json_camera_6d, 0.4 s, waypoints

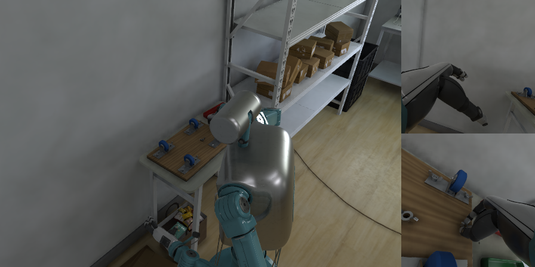R 72 -28 2076, 0 78 63, -48 -55 68, 3, tips 15 34 123, 16 60 124, 6 43 71. L -156 374 1374, -12 -19 98, 91 37 18, 96, tips 15 12 123, 21 -106 124, 4 -106 125. Base. Camera 1316, 0 -78 -63
{"right": {"position": [0.072, -0.028, 2.076], "rotation": [-0.875, 0.305, -0.376, -0.484, -0.552, 0.679], "gripper": 0.003, "thumb": [0.015, 0.034, 0.123], "index": [0.016, 0.060, 0.124], "middle": [0.006, 0.043, 0.071]}, "left": {"position": [-0.156, 0.374, 1.374], "rotation": [0.393, -0.911, -0.127, 0.912, 0.368, 0.182], "gripper": 0.096, "thumb": [0.015, 0.012, 0.123], "index": [0.021, -0.106, 0.124], "middle": [0.004, -0.106, 0.125]}, "base": [0.000, 0.000, 0.000]}

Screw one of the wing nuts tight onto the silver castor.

{"right": {"position": [0.072, -0.032, 2.073], "rotation": [-0.875, 0.306, -0.376, -0.484, -0.551, 0.680], "gripper": 0.000, "thumb": [0.016, 0.040, 0.121], "index": [0.017, 0.053, 0.122], "middle": [0.006, 0.044, 0.067]}, "left": {"position": [-0.156, 0.374, 1.374], "rotation": [0.393, -0.911, -0.128, 0.912, 0.368, 0.181], "gripper": 0.096, "thumb": [0.015, 0.012, 0.123], "index": [0.021, -0.106, 0.124], "middle": [0.004, -0.106, 0.125]}, "base": [0.000, 0.000, 0.000]}
